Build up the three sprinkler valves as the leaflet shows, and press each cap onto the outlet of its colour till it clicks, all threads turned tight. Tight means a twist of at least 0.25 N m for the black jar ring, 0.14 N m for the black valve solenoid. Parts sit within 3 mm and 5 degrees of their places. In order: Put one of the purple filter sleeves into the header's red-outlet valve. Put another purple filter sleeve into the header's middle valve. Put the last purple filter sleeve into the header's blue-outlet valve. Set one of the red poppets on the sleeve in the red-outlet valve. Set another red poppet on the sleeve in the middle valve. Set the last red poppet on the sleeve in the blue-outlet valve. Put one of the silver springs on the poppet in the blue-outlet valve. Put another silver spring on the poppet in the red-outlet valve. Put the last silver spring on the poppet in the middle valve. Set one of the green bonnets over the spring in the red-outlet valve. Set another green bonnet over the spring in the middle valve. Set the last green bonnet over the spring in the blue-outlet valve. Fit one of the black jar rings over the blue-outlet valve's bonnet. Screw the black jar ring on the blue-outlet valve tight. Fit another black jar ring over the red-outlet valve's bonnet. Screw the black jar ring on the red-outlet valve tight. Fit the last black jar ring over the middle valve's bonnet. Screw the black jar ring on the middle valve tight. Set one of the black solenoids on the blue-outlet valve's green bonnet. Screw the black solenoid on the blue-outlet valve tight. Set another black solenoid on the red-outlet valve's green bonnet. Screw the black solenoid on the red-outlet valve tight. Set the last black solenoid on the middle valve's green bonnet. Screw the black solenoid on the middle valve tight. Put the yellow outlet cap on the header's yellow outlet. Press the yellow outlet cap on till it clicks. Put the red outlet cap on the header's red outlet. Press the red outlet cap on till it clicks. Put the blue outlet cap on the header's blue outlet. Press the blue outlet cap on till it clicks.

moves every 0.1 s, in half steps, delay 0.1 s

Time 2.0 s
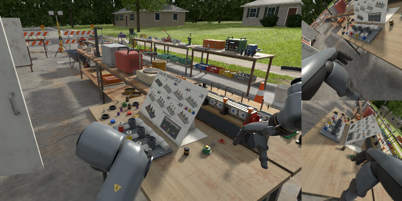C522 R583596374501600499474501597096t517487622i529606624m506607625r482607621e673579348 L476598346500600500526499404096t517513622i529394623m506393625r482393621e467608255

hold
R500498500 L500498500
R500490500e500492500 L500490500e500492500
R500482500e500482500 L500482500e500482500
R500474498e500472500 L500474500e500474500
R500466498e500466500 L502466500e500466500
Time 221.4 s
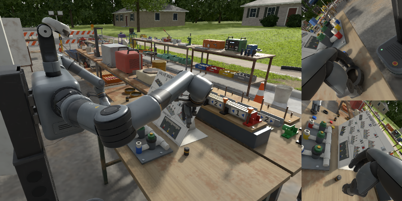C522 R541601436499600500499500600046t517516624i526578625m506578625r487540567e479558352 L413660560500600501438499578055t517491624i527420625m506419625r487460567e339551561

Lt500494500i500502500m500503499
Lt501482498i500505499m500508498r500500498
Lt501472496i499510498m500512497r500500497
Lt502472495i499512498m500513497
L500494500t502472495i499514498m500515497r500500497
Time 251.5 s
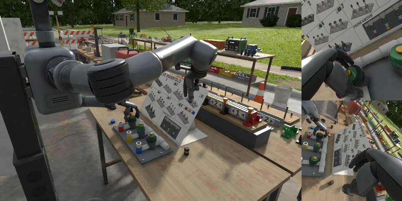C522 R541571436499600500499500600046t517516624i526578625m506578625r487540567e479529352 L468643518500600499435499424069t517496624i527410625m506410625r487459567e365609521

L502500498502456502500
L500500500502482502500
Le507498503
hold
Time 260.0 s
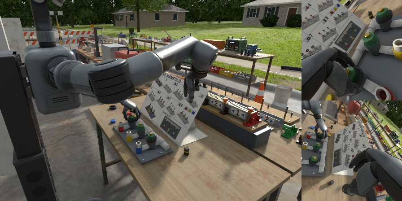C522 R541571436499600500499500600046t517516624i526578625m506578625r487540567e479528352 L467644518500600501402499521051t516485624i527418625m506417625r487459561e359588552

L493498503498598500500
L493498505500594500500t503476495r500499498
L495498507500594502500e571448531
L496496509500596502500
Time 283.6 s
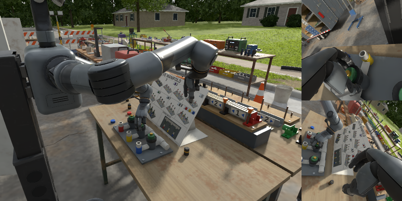C522 R541571435499600500499500600046t517516624i526578625m506578625r487540567e479528352 L483643493501600499526500597051t516485624i527419625m506417625r486457556e412572549

L502494508502578500500
L502494508502556502500t505475495m500517496
L502494508502532502500
hold
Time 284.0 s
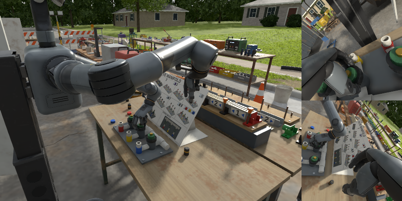C522 R541571435499600500499500600046t517516624i526578625m506578625r487540567e479528352 L484643493500600499571501570051t517485624i527419625m506417625r486457556e425569537

hold
Lt503481497i499512499m500513498
L500494508502498500500t501493500i500504500m500504500
Lt500501500i500499500m500499500
Lt500501500i500499500
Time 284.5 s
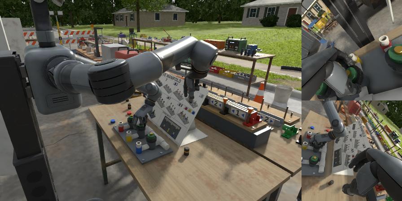C522 R541571435499600500499500600046t517516624i526578625m506578625r487540567e479528352 L484643493500600499571501570052t516486624i527418625m506416626r486457556e425569537

Lt501502500i500499500m500499500
L501498504502496500500t500503500i500498500m500499500
L500498502502480500500t500507500i501495500m500496500r500501502
L498498500500460498500t500509500i501491500m500494499r500501505
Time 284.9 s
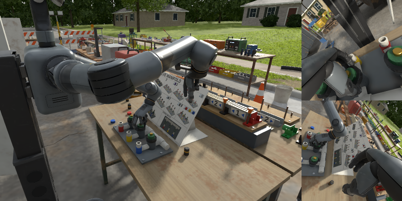C522 R541571436499600500499500600046t517516624i526578625m506578625r487540567e480528352 L484642494500600500569500573058t517489624i527415625m506413626r486457556e424570538

L496500499500434498500t500507500i501494500m500494499r500501505e449512551
L493500497500412500500t500503500i500499500m500498499r500501505
L493500497500402500500m500502500r500501505
L495500497498402498500m500504500r500501504
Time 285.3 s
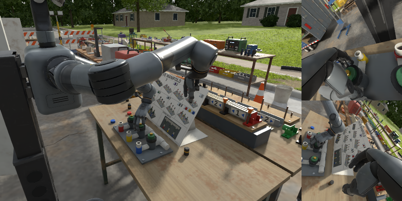C522 R541571436499600500499500600046t517516624i526578625m506578625r487540567e480529352 L483642494500600501521499598071t517496624i528409625m506407625r487458562e410573550

L499500494500402498500r500501504
L499500494500402498500
L499500494498402498500
L501500494498402498500
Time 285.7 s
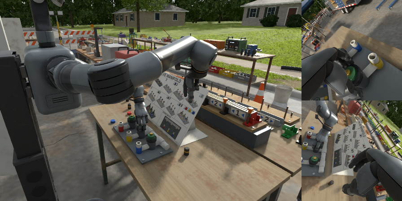C522 R541571436499600500499500600046t517516624i526578625m506578625r487540567e479529352 L483642493500600502449498586069t517496624i527410625m506411625r487460567e394578556

L501500494500402498500e437582457
L503498493500400498500
L505500495502400498500
L506500497502400498500
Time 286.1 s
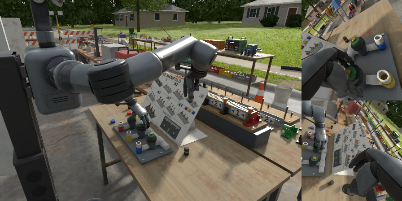C522 R541571436499600500499500600046t517516624i526578625m506578625r487540567e479529352 L483642491499600500404499529069t517496624i527410625m506411625r487460567e383596543

L506502499502400498500
L504502499502400500500
L504500501502400500500e532536400
L504500499502404500500
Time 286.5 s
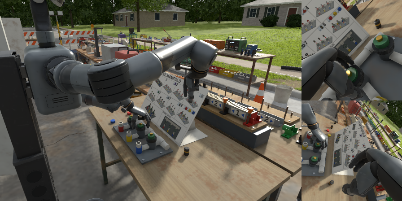C522 R541571436499600500499500600046t517516624i526578625m506578625r487540567e479529352 L484642491499600500411499455069t517496624i527410625m506411625r487460567e385607522

L504500499502422500500
L502500498500444502500
L500500500500468502500
hold
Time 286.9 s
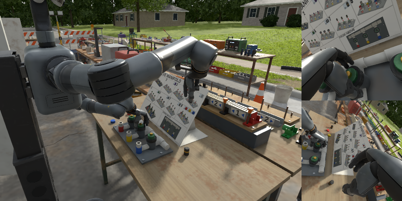C522 R541571435499600500499500600046t517516624i526578625m506578625r487540567e479529352 L485642491499600500445500417069t517496624i527410625m506411625r487460567e391609509

hold
hold
L499500496t500499500m500503500
L499500496500498500500t500497500i500503500m500505500
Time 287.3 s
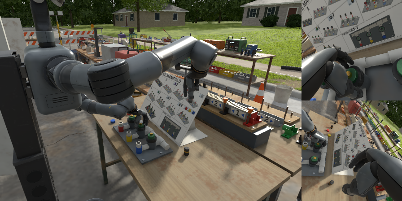C522 R541571436499600500499500600046t517516624i526578625m506578625r487540567e479529352 L485642491499600500447500415069t517496624i527410625m506411625r487460567e391609508

L497500496m500505500
L498500498500500500500t500497500m500505500
L498500500500502500500t500497500i500503500m500505500
Lt500497500i500503500m500500499
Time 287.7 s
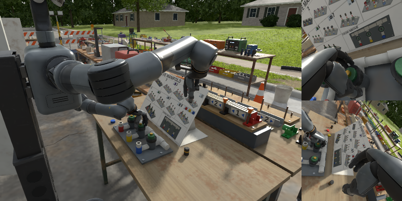C522 R541571436499600500499500600046t517516624i526578625m506578625r487540567e479529352 L484642490499600500447500415062t517493624i527413625m506416625r487460567e391609508

L500500500500502500500t500497500i500503500m500499500
L500500498500506500500t500497500i500504500
L500498500500522500500t500497500e493496528
L501498504500542500500t500496500i500504500
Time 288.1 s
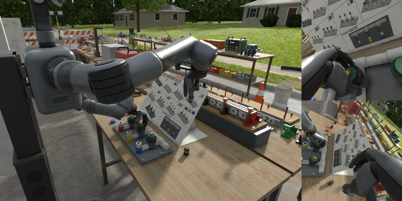C522 R541571436499600500499500600046t517516624i526578625m506578625r487540567e479529352 L484642490499600500443500418057t517490624i527417625m506415625r487460567e390609511

L499500504500568500500i500499500
L496502501500588500500i500501499m500503499e462482589
L494500503500596500500t500486498i500505499m500507498r500500498
L494498503500598500500t501477496i499511499m500512498r500500497
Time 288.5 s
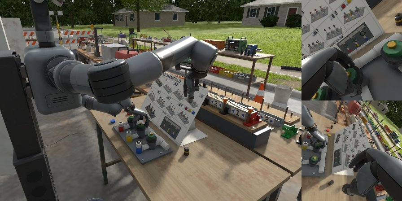C522 R541571435499600500499500600046t517516624i526578625m506578625r487540567e479529352 L484643491499600501408500460055t517488624i527418625m506416624r487460567e384605528

L494498503498600500500t501475495i499513499m500512498e492444597
L496498503498600500500t501474495i499516499m500515498r500500497
L497498505498598500500i499516498m500515497r500500497
L497498505498598502500r500500497
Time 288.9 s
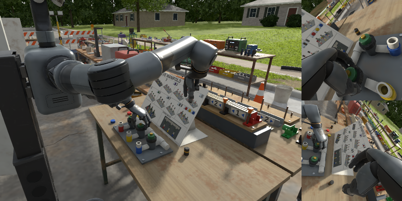C522 R541571436499600500499500600046t517516624i526578625m506578625r487540567e479529352 L483643491499600501406499534051t517485624i527419625m506417624r487460563e385591548

L497500505500600502500r500500497
L497500507500598502500
L498500509498598502500r500499497
L500500508498598502500
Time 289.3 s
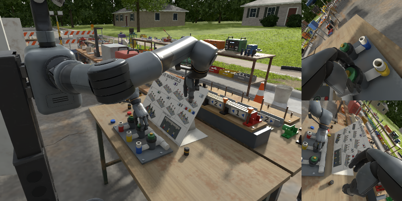C522 R541571436499600500499500600046t517516624i526578625m506578625r487540567e479529352 L483643492500600502454498589051t517485624i527419625m506417624r487460560e400574556

L502500508498600502500
L503500507500600502500r500499498
L503500507500598502500
L505500505500596502500
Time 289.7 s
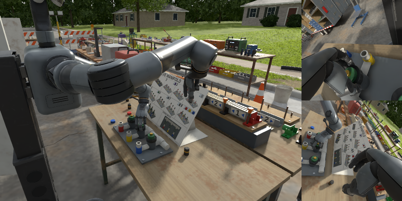C522 R541571436499600500499500600046t517516624i526578625m506578625r487540567e479529352 L483643493500600500527499596051t517485624i527419625m506417624r487458557e417571546

L505500505500578502500
L505500503500556502500
L505500503502530500500
L503500504502510500500
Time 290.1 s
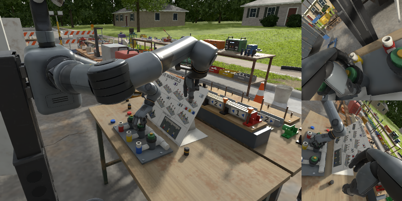C522 R541571435499600500499500600046t517516624i526578625m506578625r487540567e479529352 L484643493499600500571501570051t517485624i527419625m506417624r487458556e426569536

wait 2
Lt502480497i499511499m500511498r500499500
Lt501493500i500504500m500504500r500499500
L503500504500498500500t500501500i500499500m500499500r500501500
Lt500501500i500499500m500499500r500501500
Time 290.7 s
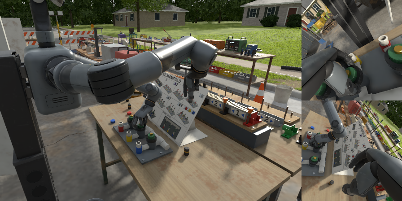C522 R541571436499600500499500600046t517516624i526578625m506578625r487540567e479529352 L484643493500600500572500569052t517485624i527418625m506417624r486457556e427569536

Lt500502500i500499500m500499500
L500500502502494500500t500503500i500499500m500499500
L500500502502478500500t500507500i500496500m500496500r500500502
L498500500500460500500t500509500i501493500m500493500r500501505
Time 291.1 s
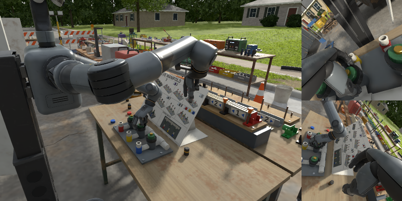C522 R541571436499600500499500600046t517516624i526578625m506578625r487540567e479529352 L484643494500600501569500572058t517488624i527415625m506413625r487458556e425569538

L496500499500434500500t500507500i501493500m500493500r500502506e454508547
L496500501500412500500i500498500m500498500r500502506
L496498499500404498500i500501500m500502500r500500505
L493498497500402498500m500504500r500500504
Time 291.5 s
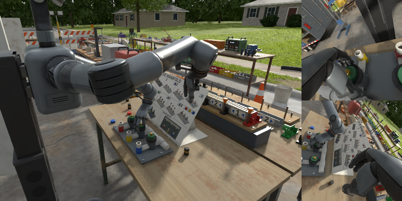C522 R541571436499600500499500600046t517516624i526578625m506578625r487540567e479528352 L484643494499600502521499598072t517496624i528409625m506407625r487460563e412572549

L495500497500402498500
L497502496500402498500i500501500
L499500494498404498500
L500498492498406498500
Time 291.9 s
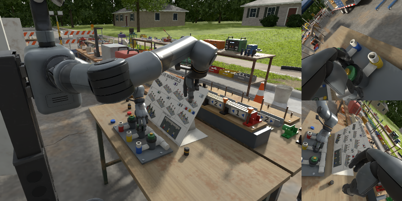C522 R541571436499600500499500600046t517516624i526578625m506578625r487540567e479528352 L483643493499600502449498586070t517496624i527410625m506410625r487460566e396576556

L501500494500404498500
L501498494502402498500
L501498496502400498500
L504500497502400498500
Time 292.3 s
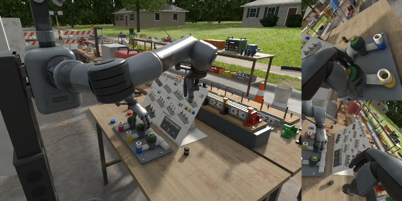C522 R541571436499600500499500600046t517516624i526578625m506578625r487540567e479528352 L483643492498600501405498531069t517496624i527411625m506410625r487460566e385593546

L504502499502400498500
L504502499502400498500
L504500497502400500500
L504500497502404500500e540530403
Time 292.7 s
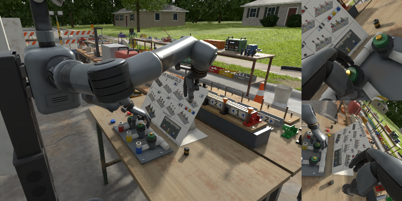C522 R541571436499600500499500600046t517516624i526578625m506578625r487540567e479528352 L484643491500600500410499457069t517496624i527411625m506410625r487460566e386606525

L504500497502420500500
L502500500502442502500
L500500500502468502500
hold
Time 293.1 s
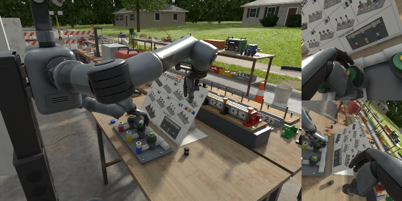C522 R541571435499600500499500600046t517516624i526578625m506578625r487540567e479529352 L485643491499600500444500417069t517496624i527411625m506410625r487460566e392608512

L498500500500498500500
hold
Lt500499500i500501500m500502500
L500500498t500497500i500504500m500505500
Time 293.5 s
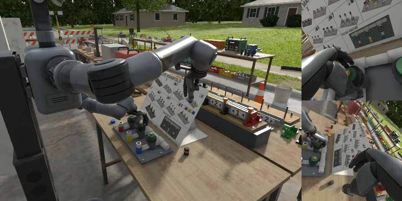C522 R541571436499600500499500600046t517516624i526578625m506578625r487540567e479529352 L485643491500600500446500416069t517496624i527411625m506411625r487460566e392608511

L499500496500498500500
Lt500496500i500504500m500505500
L498500498500500500500t500497500i500504500m500505500
L498500500500502500500t500497500i500504500m500505500
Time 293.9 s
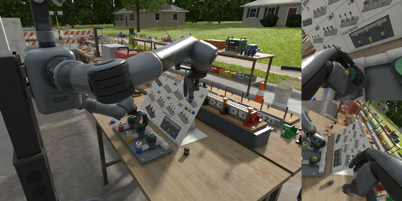C522 R541571436499600500499500600046t517516624i526578625m506578625r487540567e479529352 L485643491500600500447500415061t517493624i527415625m506416625r487460566e392608511

Lt500497500i500505500m500500499
L500500500500502500500t500496500i500505500m500499500
L500498498500504500500t500496500i500500499m500499500
L498498500500520500500t500496500i500499500
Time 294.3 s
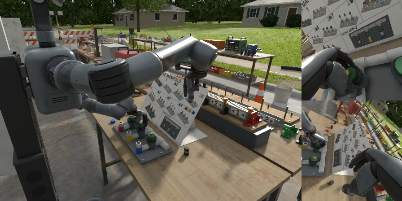C522 R541571436499600500499500600046t517516624i526578625m506578625r487540567e479529352 L485643491500600501445500416056t517489624i527419625m506416625r487460566e392608511

L498500502500540500500t500496500
L499500504500564500500i500503500m500502499e473488570
L498500502500586500500t500488499i499508500m500507499r500499498
L494500503500598500500t501477496i499512499m500512498r500500497
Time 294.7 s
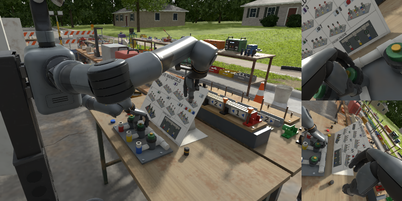C522 R541571435499600500499500600046t517516624i526578625m506578625r487540567e479529352 L484643490499600501413500450053t518487624i527419625m506417624r487460566e386606525

L494500503500600500500t501474495i499513499m500512498e476454598
L495500505500600500500t501473494i499515498m500514497r500500497
L495500505498600500500r500500497
L497500507498598502500
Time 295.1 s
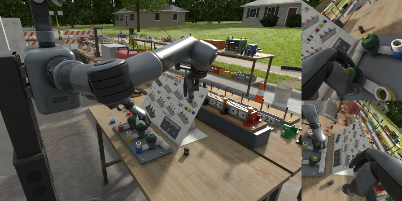C522 R541571436499600500499500600046t517516624i526578625m506578625r487540567e479529352 L483643491500600501403500524050t518485624i527419625m506417624r487460562e384594545

L497500507500598502500m500515497r500500497
L497500507500598502500
L498500509498596502500
L500500510498592502500r500499498
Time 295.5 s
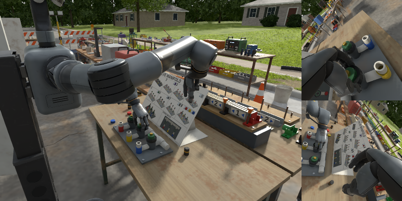C522 R541571436499600500499500600046t517516624i526578625m506578625r487540567e479529352 L483643492500600501437499578050t518485624i527419625m506417624r487460559e393579556

L502500508500592502500
L502500508500596502500
L503500507500600502500r500499499
L505500507500600502500
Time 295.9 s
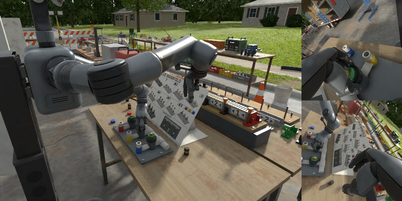C522 R541571436499600500499500600046t517516624i526578625m506578625r487540567e479529352 L483644493500600500513499599050t517485624i527419625m506417624r487458558e413569550

L507500505500598502500
L507500505500584502500
L507500503502564502500
L505500503502538500500
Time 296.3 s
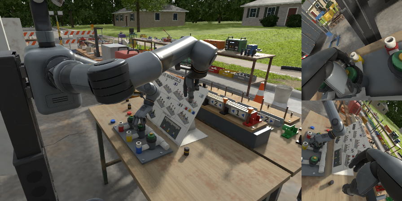C522 R541571436499600500499500600046t517516624i526578625m506578625r487540567e479529352 L484644493499600500569501573050t518485624i527419625m506417624r487458557e426568537

hold
hold
hold
Lt501477495i499514498m500514497r500499499
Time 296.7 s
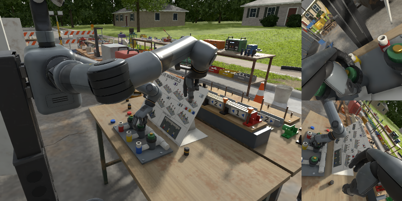C522 R541571436499600500499500600046t517516624i526578625m506578625r487540567e479529352 L484644493499600500573500568051t518485624i527419625m506417624r486457556e427568536

Lt500490499i500506500m500506500
Lt500501500i500499500m500500501r500501500
Lm500499500r500501501
L502502502502498500500t500502500i500499500m500499500
L502502502502494500500t500502500i500499500m500499499
L500500502500480500500t500504500i500497500m500497500
